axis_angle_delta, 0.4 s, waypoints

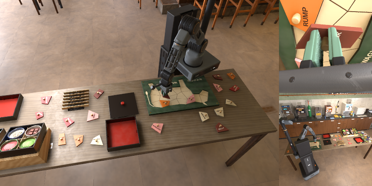R 172 -352 78, 0 1 -100, -100 6 0, 13. Base. Camera 843 -962 1148, -55 32 -77, 51 86 0

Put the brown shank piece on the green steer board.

position: -12.3 -0.7 -1.0; rotation: -0.01 -0.01 1.00 10.2; gripper: 0.0
base: 0.0 0.0 0.0
